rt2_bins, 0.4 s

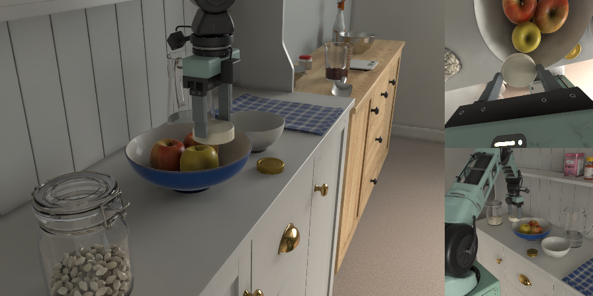R 738 253 161, 0 1 -100, -3 -100 -1, 72. Camera 383 913 434, 42 -82 -39, -89 -45 -2

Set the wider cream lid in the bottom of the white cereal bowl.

0 140 53 124 128 128 124 97
